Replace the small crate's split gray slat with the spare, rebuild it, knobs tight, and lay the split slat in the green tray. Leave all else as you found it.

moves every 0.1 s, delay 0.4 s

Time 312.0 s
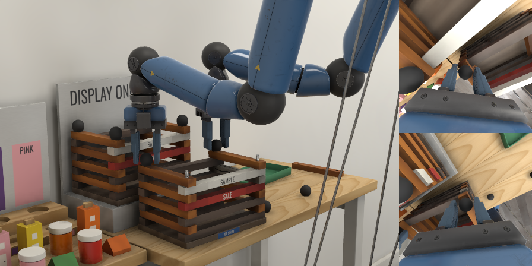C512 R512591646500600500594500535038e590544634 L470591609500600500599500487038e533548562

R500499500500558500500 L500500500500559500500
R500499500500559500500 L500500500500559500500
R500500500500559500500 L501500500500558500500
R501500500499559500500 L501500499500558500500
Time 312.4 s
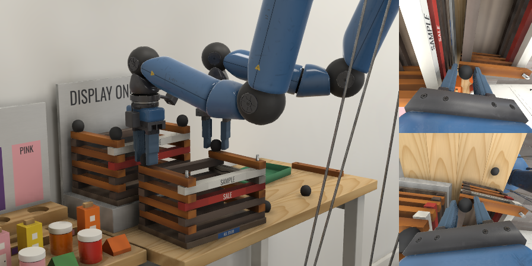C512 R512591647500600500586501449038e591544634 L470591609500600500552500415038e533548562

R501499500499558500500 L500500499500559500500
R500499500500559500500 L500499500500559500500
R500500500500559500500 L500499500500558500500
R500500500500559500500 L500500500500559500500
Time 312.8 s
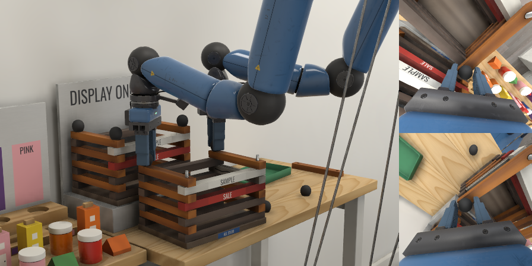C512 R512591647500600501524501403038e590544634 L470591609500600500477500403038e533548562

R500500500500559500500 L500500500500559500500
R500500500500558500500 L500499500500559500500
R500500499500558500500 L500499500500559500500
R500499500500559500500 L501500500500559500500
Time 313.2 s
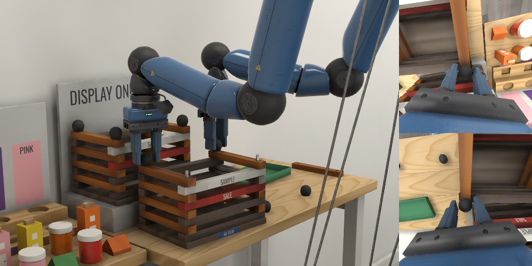C512 R512591647500600500431500427038e590544634 L470591609500600500406500467038e533548561

R500499500500559500500 L501500500500559500500
R501500500500559500500 L500500500500559500500
R501500500500558500500 L500500500500558500500
R500500500500554500500 L500499500500553500500
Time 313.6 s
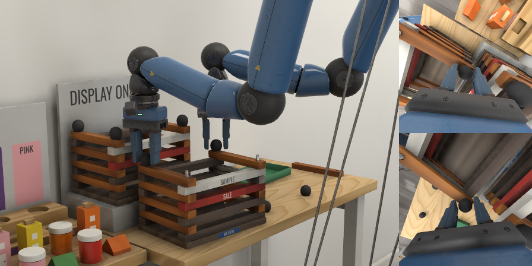C512 R512591647500600500400500508038e590544634 L470591609500600500416500553038e533548562

R500499500500547500461 L500499500501547500462
R500499500500534500500 L500500500501534500500
R500500500500520500500 L500500500500520500500
R500500500500509500500 L500500500500509500500
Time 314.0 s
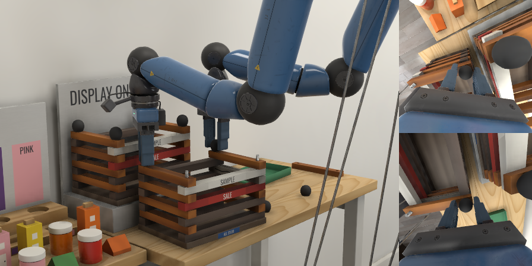C512 R513591647500600500444500583038e590544634 L470591609500600500489500599038e533548562

hold
hold
hold
hold
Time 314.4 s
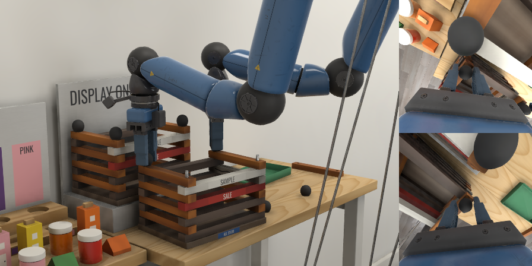C512 R512591647500600500493500600032e590544634 L470591609501600500540500591029e533548562

R500499500500485500500 L500499500500485500500
R500499500500469500500 L500499500500469500500
R500499500500456500500 L500499500500456500500
R500499500500446500500 L500499500500446500500
R500499500500443501500 L500499500500443500500
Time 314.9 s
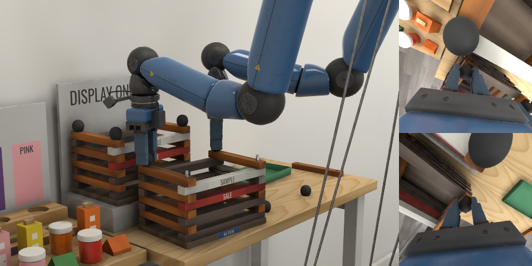C512 R512591647500600500493500600028e590544634 L470591609501600500540500592029e533548562

R500499500500442501500 L500499500500442500500
R500499500500441500500 L500499500499442500500
R500499500500441500500 L500499500499442500500
R500499500500442500500 L500499500500441500500
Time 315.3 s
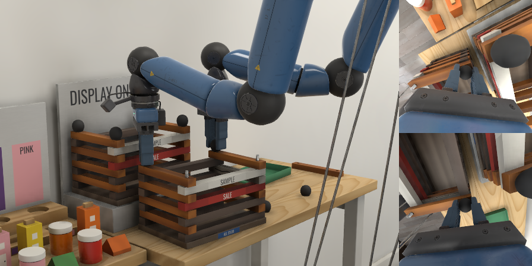C512 R512591647500600500429500571028e590544634 L470591609500600500470500595029e533548562

R500499500500442500500 L500499500500441500500
R500499500500442500500 L500499500500442500500
R500499500500442500500 L500499500500442500500
R500499500500441500500 L500499500500441500500
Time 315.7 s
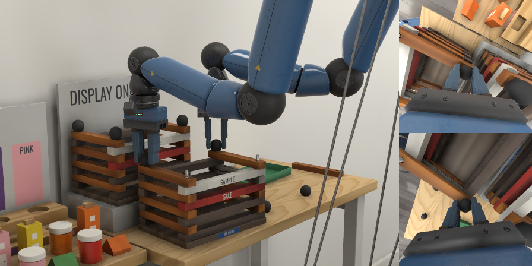C512 R512591647501600500401501489028e590544634 L470591609500600500407500537029e533548561

R500499500500441500500 L500499500500442500500
R500499500500442500500 L500499500500442500500
R500499500500442500500 L500499500500442500500
R500499500500442500500 L500499500500442500500
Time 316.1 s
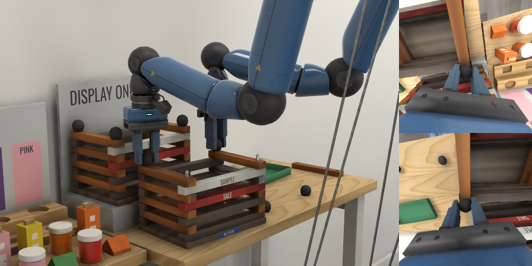C512 R512591647501600500445501416028e590544634 L470591609500600500413500451029e533548561

R500499500500442500500 L500499500500441500500
R500499500500442500500 L500499500500441500500
R500499500500441500500 L500499500500441500500
R500499500500441500500 L500499500500442500500
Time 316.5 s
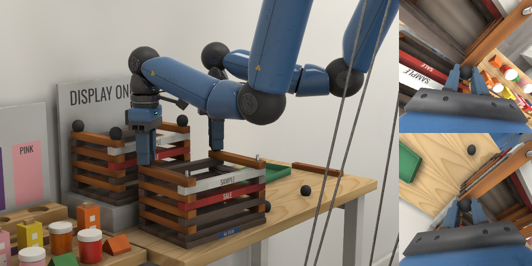C512 R512591647500600501520500402028e590544634 L470591609499600500472500404029e533548562

R500499500500442500500 L500499500500442500500
R500499500500442500500 L500499500500442500500
R500499499500442500500 L500499500500442500500
R500499499500441500500 L500499500500441500500
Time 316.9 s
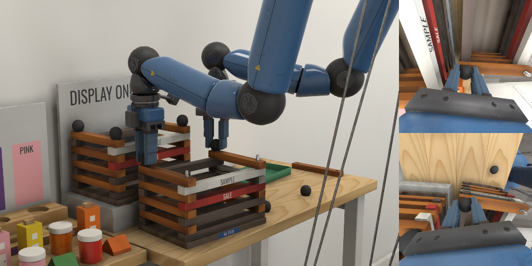C512 R512591647500600500593500464028e590544634 L470591609500600500566500425029e533548562

R500499500500443500500 L500499500500443500500
R500499500500451500500 L500499500500452500500
R500499500500464500510 L500499500500464500510
R500499500500485500500 L500499500500485500500
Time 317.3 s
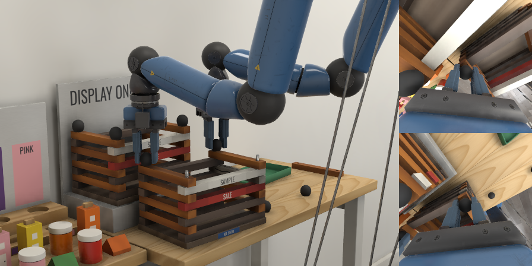C512 R512591647500600500587500549028e591544634 L470591609500600500600500503029e533548562

R500499500500507500500 L500499500500507500500
R500499500500527500500 L500499500500527500500
R500499500500542500500 L501500500500541500500
R501500499500551500500 L501500500500551500500
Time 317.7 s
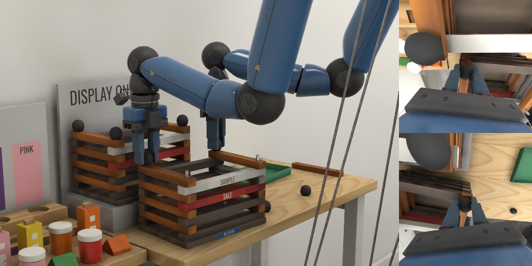C512 R512591647500600500541500591028e590544634 L470591609500600500579500562029e533548562

R501500499500556500500 L500500499500556500500
R500500500500558500500 L500500499500558500500
R500500500500559500500 L500500500500559500500
R500500500500559500500 L500499500500559500500
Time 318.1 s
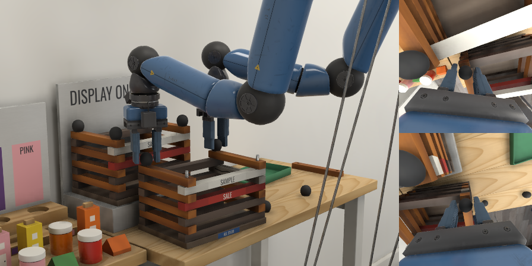C512 R512591647499600500578501563038e590544634 L470591609500600500598500520039e533548562

R500500500499559500500 L500499500500559500500
R500500500499559500500 L501500500500559500500
R501499500500559500500 L501500500500559500500
R501499500500558499500 L500500500500558500500
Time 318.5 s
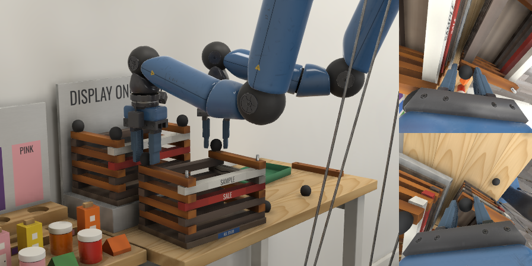C512 R512591647499600501598501480038e591544634 L470591609500600500577500437039e533548562

R500500500500558500500 L500500500500558500500
R500500500500559500500 L500500500500559500500
R500500500500559500500 L500499500500559500500
R500499500500559500500 L500499500499559500500
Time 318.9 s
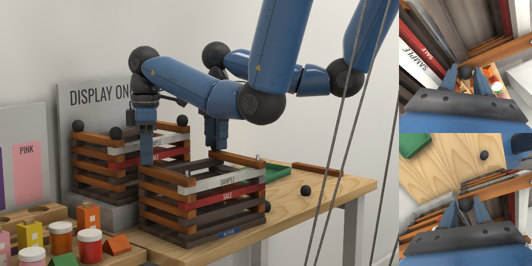C512 R512591647500600500545501411038e591544634 L470591609499600500499500400039e533548561

R500499500500559500500 L500500500499559500500
R500500500500559500500 L501500500500559500500
R500500500500558500500 L500499500500559500500
R501500500500558500500 L500500499500558500500
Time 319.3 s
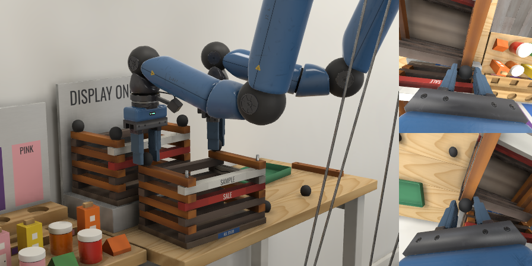C512 R512591647500600501459501409038e590544634 L470591609500600500421500438039e533548561

R501500500500559500500 L500500500500558500500
R500500499500559501500 L500500500500559500500
R500499499500559501500 L500499500500559500500
R500499500500559500500 L501499500500559500500
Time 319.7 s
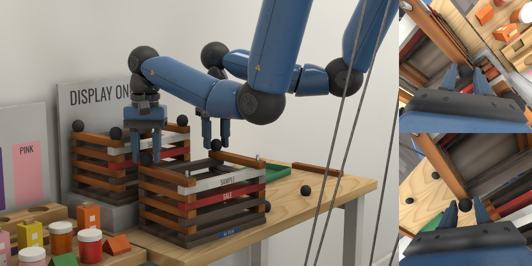C512 R512591647501600500407501464038e590544634 L470591609500600500401500512039e533548562

R500500500500558500500 L501500500500558500500
R500500500500554500500 L500500500500554500500
R500500500500547500461 L500500500500547500461
R500499500500533500500 L500500500500533500500
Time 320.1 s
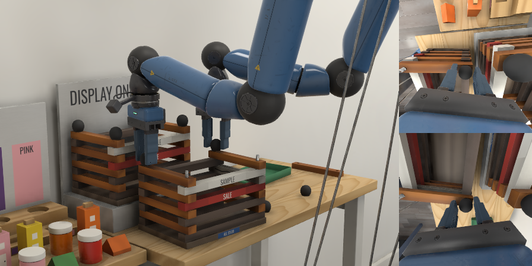C512 R512591646500600500420500560038e590544634 L470591609500600500457500590039e533548562

R500499500500520500500 L500500500500520500500
R500500500500509500500 L500499500500509500500
hold
hold
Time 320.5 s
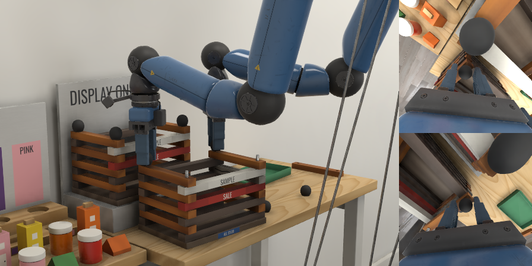C512 R512591647500600500483500599038e590544634 L470591609500600500531500595039e533548562

R500500500500500500500
hold
hold
hold
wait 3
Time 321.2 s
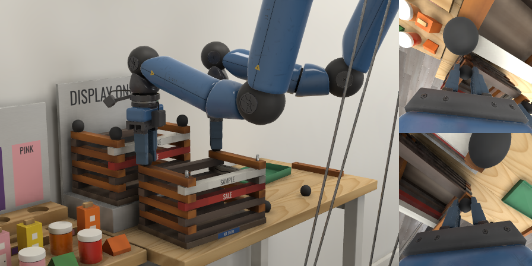C512 R512591647500600500496500600027e590544634 L470591609500600500542500591028e533548562

R500500500500485500500 L501498500501486500500
R500500500500469500500 L501498500501469500500
R500500500500456501500 L500498500500456500500
R500500500500446501500 L500498500500446500500
R501500500500442500500 L500498500500442500500
R500500500500442500500 L500498500500442500500
R500500500500442500500 L500498500500442500500
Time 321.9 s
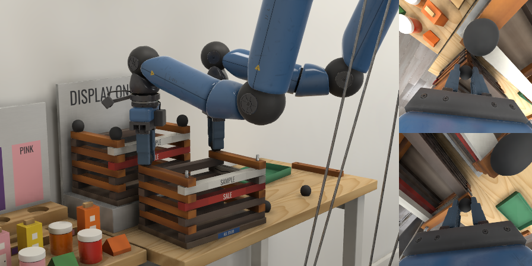C512 R512591647500600500474500596027e590544634 L470591609500600500521500598028e533548562

R500500500500441500500 L500498500500442500500
R500500500500442500500 L500498500500442500500
R500500500500442500500 L500498500500442500500
R500500500500441500500 L500498500500441500500
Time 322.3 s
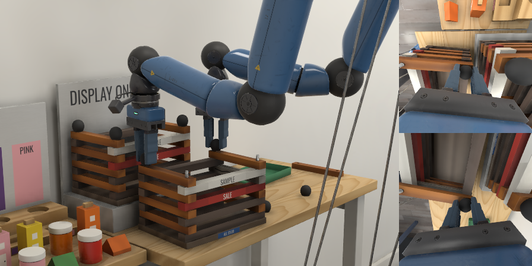C512 R512591647500600500406500534027e590544634 L470591609500600500432500574028e533548562

R500500500500441500500 L500498500500441500500
R500500500500442500500 L500498500500442500500
R500500500500442500500 L500498500500442500500
R500500500500441500500 L500498500500441500500
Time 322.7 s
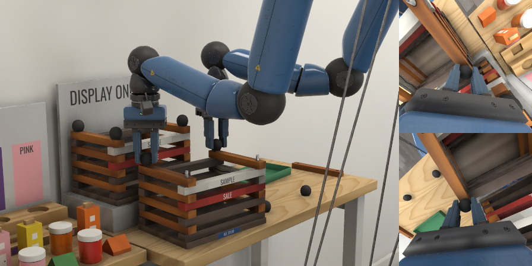C512 R512591647501600500414500448027e590544634 L470591609500600500400500494028e533548562

R500500500500441500500 L500498500500441500500
R500500500500442500500 L500498500500442500500
R500500500500442500500 L500498500500442500500
R500500500500441500500 L500498500500441500500
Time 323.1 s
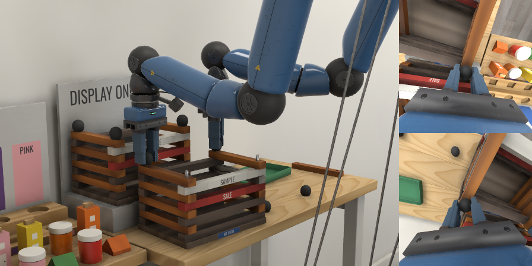C512 R513590647500600500486500401027e590544634 L470591609500600500442500419028e533548562

R500500499500442500500 L500498500500442500500
R500500499500442500500 L500498500500442500500
R500500499500441500500 L500498500500441500500
R500500499500441500500 L500498500500441500500
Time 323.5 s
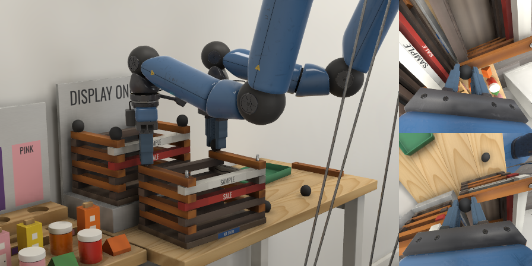C512 R513590647500600500560500420027e590544634 L470591609500600500516500401028e533548562

R500500499500442500500 L500498500500442500500
R500500499500442500500 L500498500500442500500
R500500499500443500500 L500498500500443500500
R500500499500451500500 L500498500500451500500
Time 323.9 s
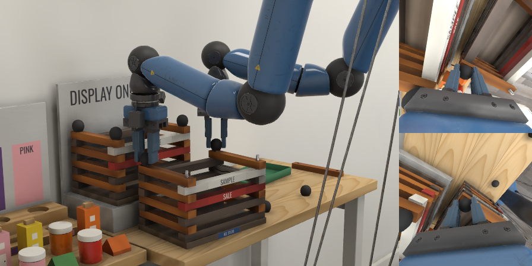C512 R512590647500600501600500507027e590544634 L470591609500600500592500460028e533548562

R500500499499464500510 L500498500500464500510
R500500499500485500500 L500498500500486500500
R500500499500507500500 L500498500500507500500
R501500500500527500500 L500498500500527500500
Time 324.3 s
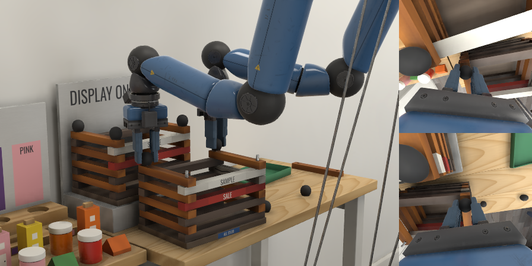C512 R512590647500600500560500580027e590544634 L470591609500600500590500543028e533548562

R501499501500542500500 L501498500500541500500
R500499500500551500500 L501500499500551500500
R500500500500556500500 L501501499500556500500
R500500500500558500500 L500500500500558500500
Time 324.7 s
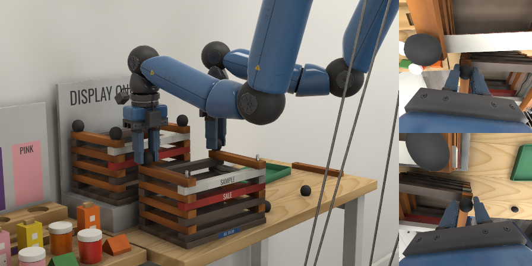C512 R512590646500600500551500586037e590544634 L470590609500600500585500552037e533548562

R500500500500559500500 L500500500500559500500
R500500500500559500500 L500500500500559500500
R500500500500559500500 L501500500500559500500
R500499500500559500500 L501500500499559500500
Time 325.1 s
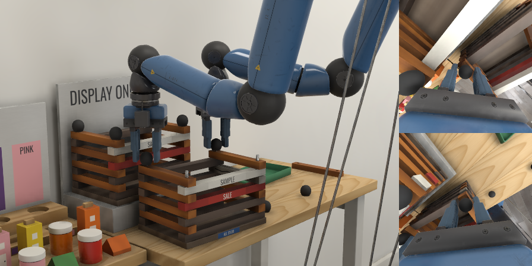C512 R512590647500600500597500524037e590544634 L470590609500600500597500477038e533548562

R501499500500558500500 L500500500499558500500
R501500500500558500500 L500499500500558500500
R500500500500559500500 L500499499500559500500
R500500500500559500500 L500500499500559500500
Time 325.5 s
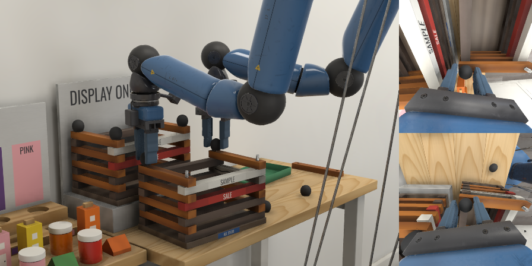C512 R512591647500600500579500439037e590544634 L470590609500600500542500409038e533548562

R500500500500559500500 L500500500500559500500
R500500500500559500500 L500500500500559500500
R500499500500559500500 L500500500500559500500
R500499500500559500500 L500499500500559500500
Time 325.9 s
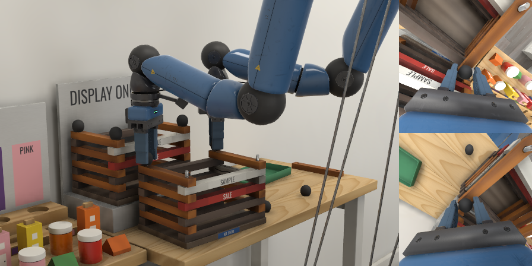C512 R512590647500600500502500400037e590544634 L470590609499600500456500410038e533548562

R500500500500559500500 L500499500500559500500
R500500499500559500500 L500500500500558500500
R500500499500558500500 L501500500500558500500
R501500500500558501500 L501499500500559500500
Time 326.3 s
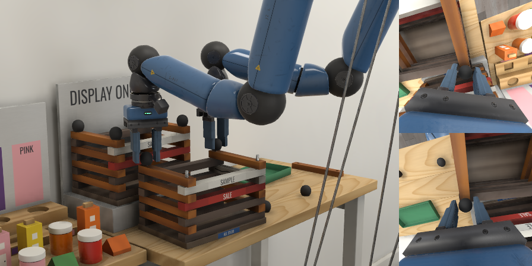C512 R512590647501600500431501428037e590544634 L470590609500600500405500468038e533548561

R501500500500559500500 L500499500500559500500
R500500500500559500500 L500500500500559500500
R500499500500558500500 L500500500500558500500
R500500500500554500500 L500500500500554500500
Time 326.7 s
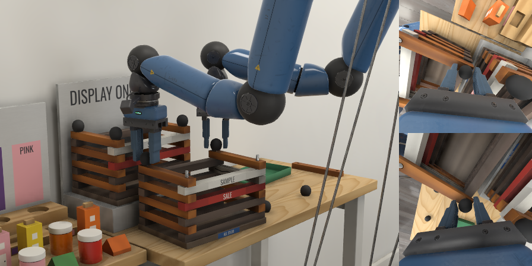C512 R512591646501600500402501519037e590544634 L470590609500600500422500563038e533548562

R500500500500547500462 L500500500500547500462
R500500500500534500500 L501500500500534500500
R500499500500520500500 L501499500501520500500
R500499500500509500500 L500499500501509500500
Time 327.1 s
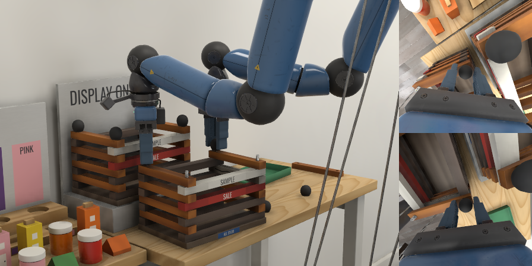C512 R512591647500600499453501588037e590544634 L470590609501600500499500600038e533548562

hold
L500500500
hold
hold
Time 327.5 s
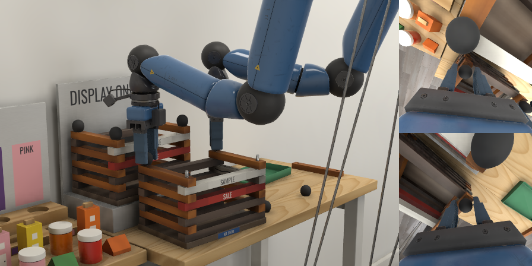C512 R512591647500600499495501600033e590544634 L470590609501600500542499591036e533548562

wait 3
L500501500
hold
hold
R500500500500485500500 L500501500500485500500
R500500500500469500500 L500501500499469500500
R500500500500456500500 L500501500499456500500
R500500500500447500500 L500501500500446500500
R500500500500442500500 L500501500499442500500
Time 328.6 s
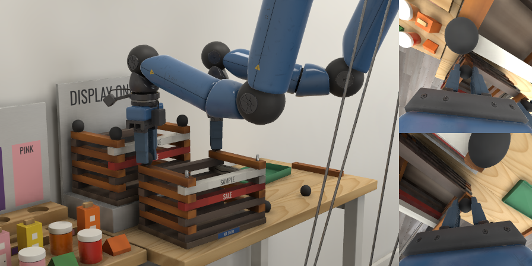C512 R512591647500600500496500600028e590544634 L470590609501600500543499590028e533548562

R500500500500442500500 L500501500499441500500
R500500500500442500500 L500501500500440500500
R500500500500442500500 L500501500500441500500
R500500500500441500500 L500501500500441500500
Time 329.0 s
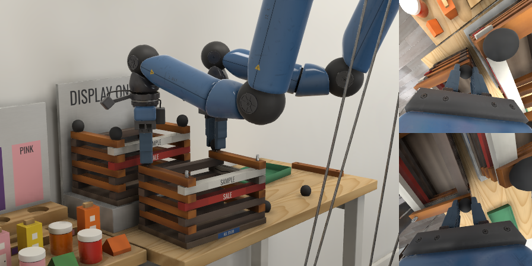C512 R512591647500600500438501578028e590544634 L470590609500600501482499598028e533548562

R500500500500441500500 L500501500500441500500
R500500500500442500500 L500501500500441500500
R500500500500442500500 L500501500500441500500
R500500500500441500500 L500501500500441499500
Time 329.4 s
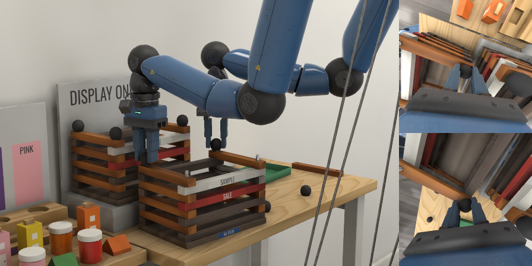C512 R512590647501600500400501502028e590544634 L470590609500600501412500548028e533548562

R500500500500441500500 L500501500500441499500
R500500500500442500500 L500501500500440500500
R500500500500442500500 L500501500500441500500
R500500500500441500500 L501501500500441500500
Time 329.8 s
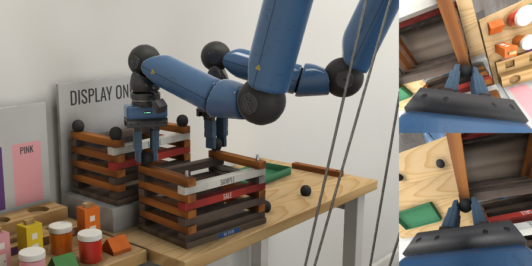C512 R513590647501600500436501423028e590544634 L470590609499600500407499462028e533548562

R500500500500441500500 L501501500500441500500
R500500500500441500500 L501501500500441500500
R500500499500442500500 L501501500500441500500
R500500499500442500500 L501501500500441500500
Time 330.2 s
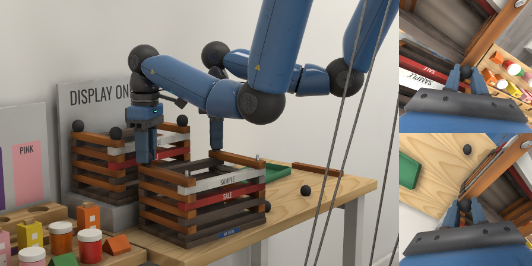C512 R513590647500600501519501402028e590544634 L470590609500600500471500404028e533548562

R500500499500442500500 L501501500500441500500
R500500499500442500500 L500501500500441500500
R500500499500441500500 L500501500500441500500
R500500499500441500500 L500501500500441500500
